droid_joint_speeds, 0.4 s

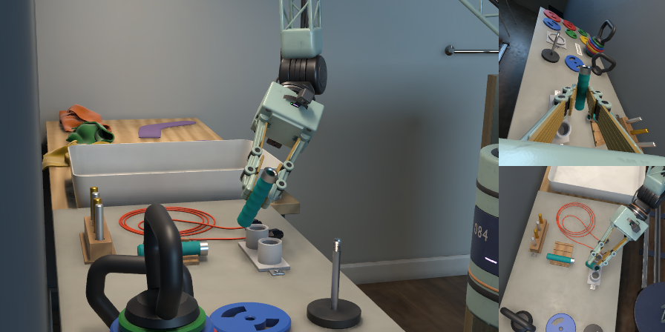R joints 31 44 140 -84 -58 -35, 614 -20 137, 48 69 -54, 87 -28 41, 27. Torso joints 152. Camera 999 1249 494, -27 -94 -23, -96 27 2

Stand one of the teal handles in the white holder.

[0.10, 0.18, -0.03, -0.19, -0.28, 0.56, 0.90, 0.000]
